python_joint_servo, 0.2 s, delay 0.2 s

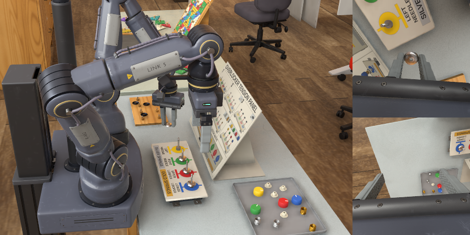R joints -50 -16 -38 90 -31 106 6, 300 -350 1269, 0 0 -100, 0 100 0, 110. L joints 2 10 -6 137 -30 33 79, 293 241 963, 2 -5 -100, -88 47 -5, 29. Torso joints 578. Base. Camera 118 -1280 1839, 12 87 -49, 99 -12 1
right.servo_j([-0.875, -0.280, -0.666, 1.570, -0.535, 1.843, 0.100])
right.gripper.move(0.110)
left.servo_j([0.036, 0.175, -0.096, 2.391, -0.524, 0.573, 1.384])
left.gripper.move(0.029)
torso.move(0.578)
base.move(0.000, 0.000, 0.000)

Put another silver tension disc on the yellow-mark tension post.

left.servo_j([-0.188, 0.367, -0.007, 2.303, -0.597, 0.623, 1.600])
left.gripper.move(0.021)
